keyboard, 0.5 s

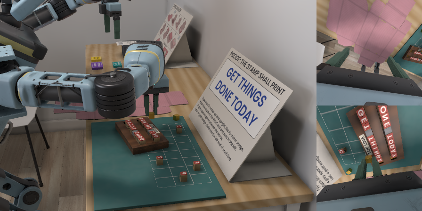R -21 535 1131, 1 100 1, -98 1 -21, 17. L -182 347 1465, 0 100 0, 42 0 -91, 110. Base. Camera 620, 0 41 91, 100 -1 0

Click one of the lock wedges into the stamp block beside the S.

R> a41 f5 w33 q9 x16
